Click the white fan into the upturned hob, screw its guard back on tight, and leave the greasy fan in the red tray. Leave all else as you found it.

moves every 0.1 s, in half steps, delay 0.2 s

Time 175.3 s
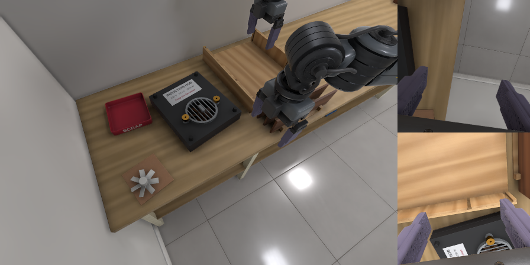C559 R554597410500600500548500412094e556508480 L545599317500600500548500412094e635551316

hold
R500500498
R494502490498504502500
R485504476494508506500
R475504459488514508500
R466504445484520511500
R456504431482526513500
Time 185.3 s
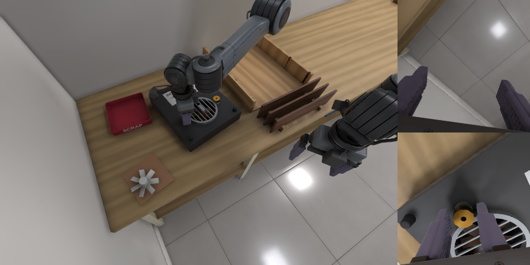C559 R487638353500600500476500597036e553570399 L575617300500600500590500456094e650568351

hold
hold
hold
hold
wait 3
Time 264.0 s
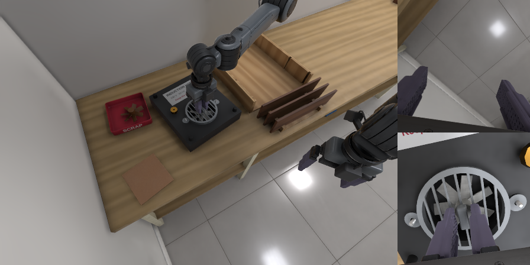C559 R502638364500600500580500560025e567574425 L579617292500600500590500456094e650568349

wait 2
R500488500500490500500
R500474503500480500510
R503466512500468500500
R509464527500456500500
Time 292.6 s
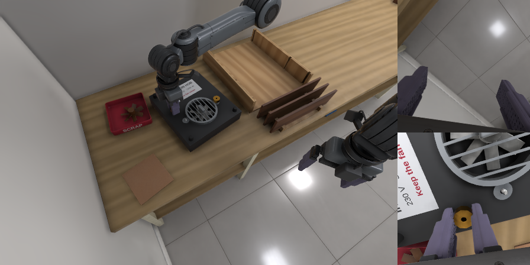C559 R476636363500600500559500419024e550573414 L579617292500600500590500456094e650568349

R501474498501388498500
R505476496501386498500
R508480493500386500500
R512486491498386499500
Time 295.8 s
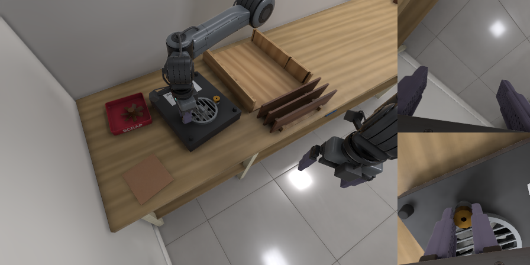C559 R487637353500600500479500598024e547572413 L579617292500600500590500456094e650568349

R500502500500620500500
R500502500500620500500
R500502500500620500500
R500502500500620500500
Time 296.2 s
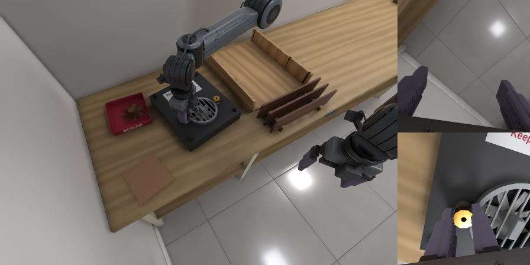C559 R487637353500600500563500577024e552573414 L579617292500600500590500456094e650568349

R500502500500620500500
R500502500500618500500
R500502500500618500500
R500502500500620500500
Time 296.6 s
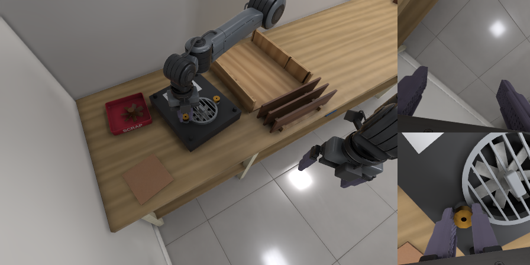C559 R487637353500600500600500499024e554573413 L580617292500600500590500456094e650568349

R500502500500620500500
R500502500500620500500
R500502500500620500500e498496476
R500502500500620500500
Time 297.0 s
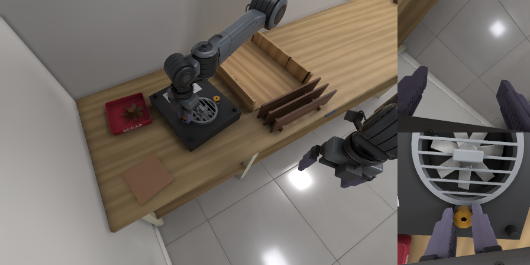C559 R487637353500600500562500422024e554573411 L579617292500600500590500456094e650568349

R500502500500620500500
R500502500500620500500
R500502500500620500500
R499502502500620500500
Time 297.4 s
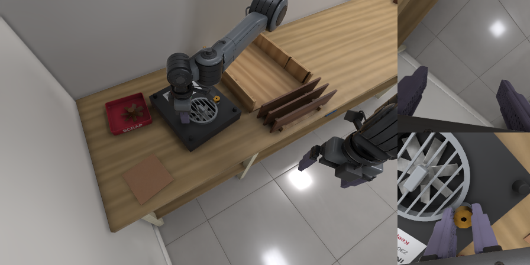C559 R487637353500600500477500403024e553572405 L579617292500600500590500456094e650568349

R500502500500620500500
R500500500500620500500e501490468
R500500500500620500500e503496490
R500500503500618500500e500500500
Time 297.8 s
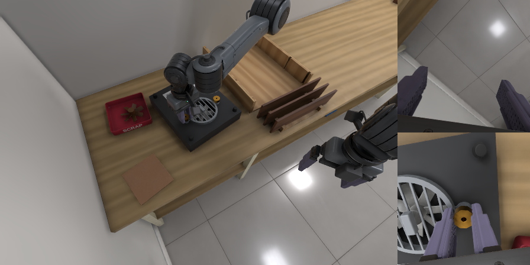C559 R487637353500600500410500457024e553570397 L579617292500600500590500456094e650568349

R500500503500618500500e499500502
R502500501500618500500e498500499
R502500501500620500500e499500502
R502500501500618500500e500500503
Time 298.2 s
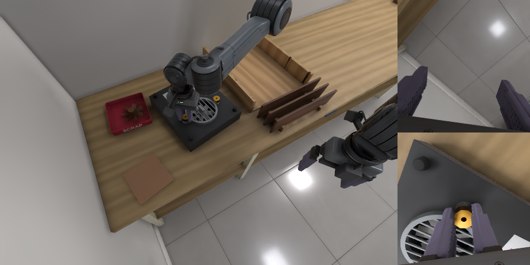C559 R487637353500600500416500554024e553569397 L579617292500600500590500456094e650568349

R502500501500610500510e500496493
R502500501500570500500
hold
hold
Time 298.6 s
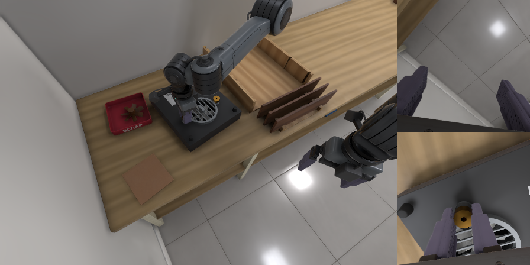C559 R487637353500600500471500596024e553569395 L579617292500600500590500456094e650568349

hold
hold
R498500499500500500500
hold
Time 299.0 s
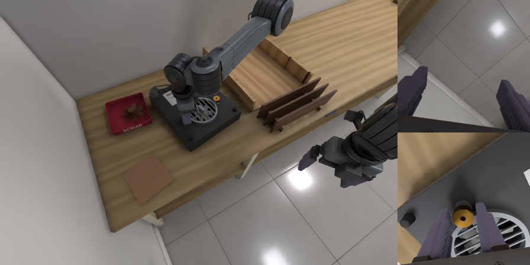C559 R488637353500600500475500597034e553569395 L579617292500600500590500456094e650568349

hold
R498500499500450500500
R498498499500400500500e497514550
R500500503500382500500
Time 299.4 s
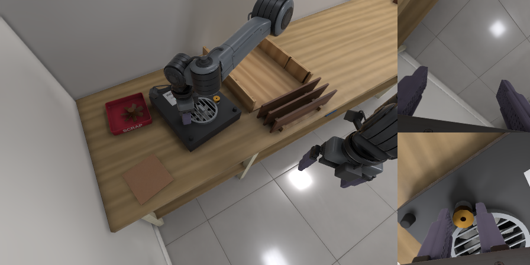C559 R487637353500600500471500596034e553569397 L579617292500600500590500456094e650568349

R502502504500382500500
R501500498498382499500
R501500498498382499500
R500500500500384500500
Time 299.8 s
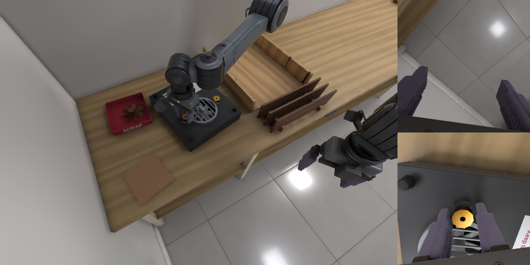C559 R487638353500600500407500538034e553572407 L579617292500600500590500456094e650568349

R499500502500384500500
R500498500498384499500
R500500500498382499500
R501502498498382499500
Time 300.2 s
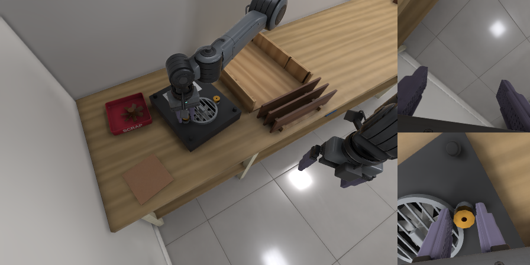C559 R487637353500600500418500442034e554573411 L579617292500600500590500456094e650568349

R500500500500384500500
R500498500500384500500
R500500500498382499500
R500500500498382499500
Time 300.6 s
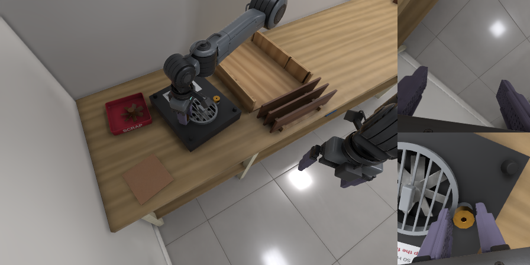C559 R487637353500600501494501400034e554573414 L579617292500600500590500456094e650568349

R500500500500382500500
R500500500500382500500
R500500500500384500500
R500500500500384500500
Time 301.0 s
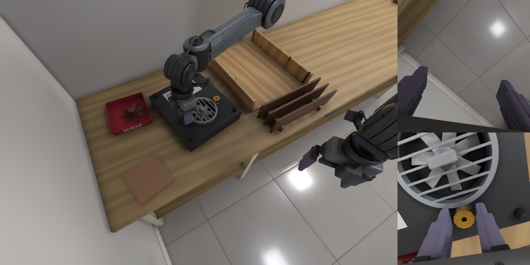C559 R487637353500600500575500434034e552573414 L579617292500600500590500456094e650568349

R498500499500382500500e468494493
R500500497498382499500
R500500500501384498500
R502500501501384498500
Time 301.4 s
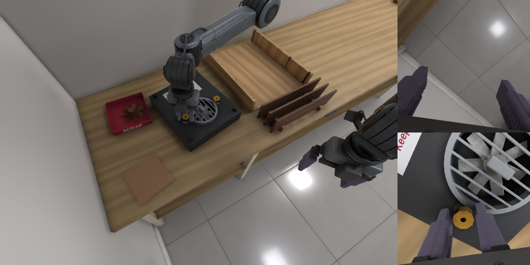C559 R487637353499600500600501506034e546572413 L580617292500600500590500456094e650568349

R500500500500382500500
R499500502500382500500e472490504
R499500502501384498500e494496498
R504502498500384497500e502500497
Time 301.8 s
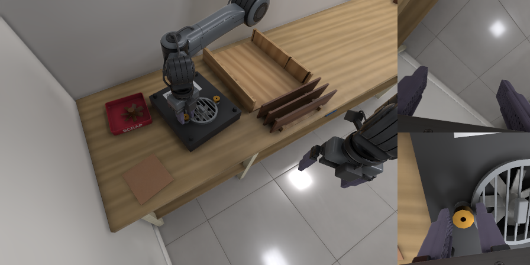C559 R487637353499600500557500582034e538569414 L579617292500600500590500456094e650568349

R501500498498392499466e504502498
R499498502500432500500
R500500500500476500500
hold
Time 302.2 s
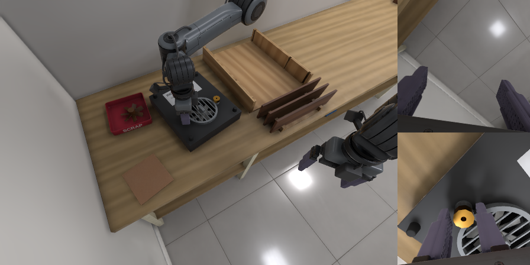C559 R487637353500600500480500598034e538569413 L579617292500600500590500456094e650568349

hold
hold
R500500500500508500500
R500500500500550500500e528508499
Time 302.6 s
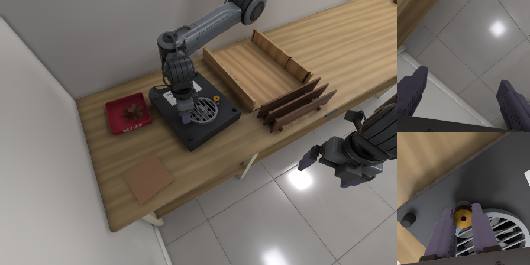C559 R487637353500600500476500597024e537569413 L579617292500600500590500456094e650568349

R500500500500594500500
R500500500500614500500
R499500502500620500500
R499500502500620500500
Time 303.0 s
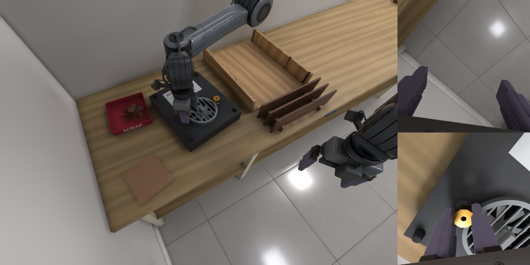C559 R487637353500600500533500594024e545571413 L580617292500600500590500456094e650568349

R499500502500618500500
R499500502500620500500
R499500502500620500500
R499500502500618500500
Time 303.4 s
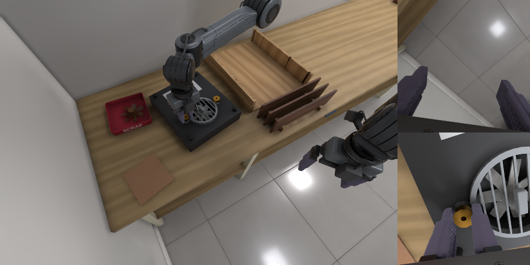C559 R487637353500600500598500521024e551573414 L580617292500600500590500456094e650568349

R500500503500616500500
R500500503500616500500
R502500501500618500500
R502500501500618500500
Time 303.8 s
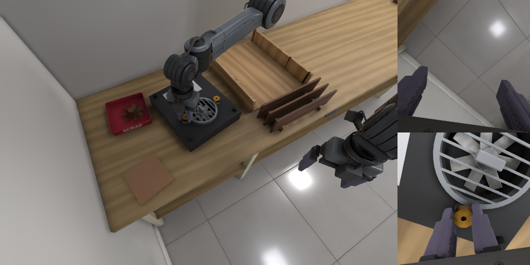C559 R487637353500600500584500446024e554573414 L579617292500600500590500456094e650568349

R502500501500618500500
R502500501500616500500
R502500501500616500500
R502500501500618500500
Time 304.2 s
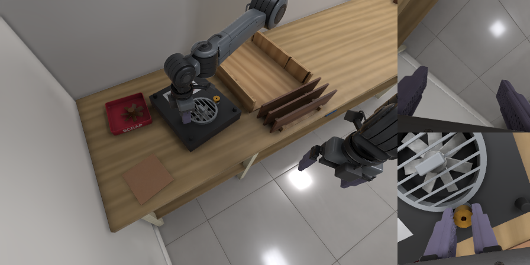C559 R487637353500600500499500400024e555573412 L579617292500600500590500456094e650568349

R502500501500618500500
R502500501500618500500
R500500500500618500500
R500500500500616500500
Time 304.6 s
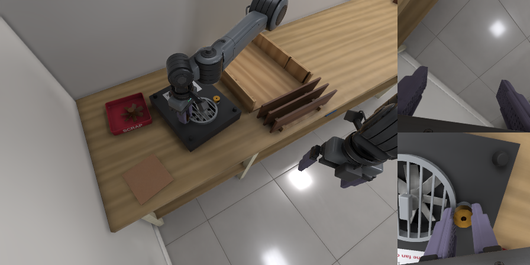C559 R487637353500600500428500430024e554572408 L579617292500600500590500456094e650568349

R500500500500616500500
R500500500500618500500
R500500500500618500500e503490460
R500500500500616500500e502496484
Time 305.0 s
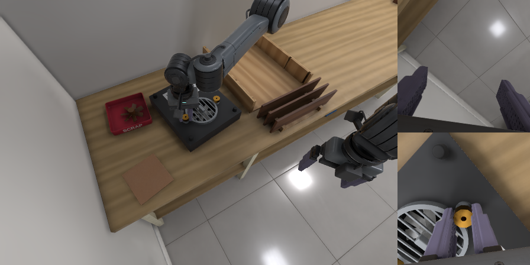C559 R487638353500600500403500524024e553570399 L579617292500600500590500456094e650568349

R500500500500616500500e501502498
R500500500500618500500e501502498
R500500500500610500510e502498494
R500500500500568500500
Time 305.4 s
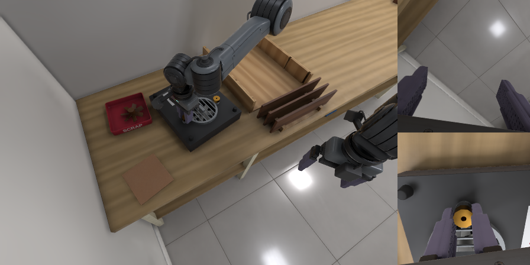C559 R487638353500600500448500585024e553569396 L579617292500600500590500456094e650568349

R500500500500524500500
hold
hold
hold
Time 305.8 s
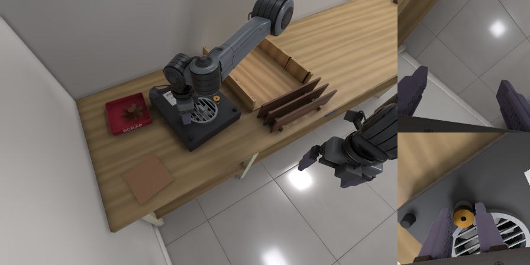C559 R487638353500600500476500597034e553569395 L579617292500600500590500456094e650568349

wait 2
R497500500500450500500
R497500500500400500500e498516549
R500502503500384500500
R503502502500382500500
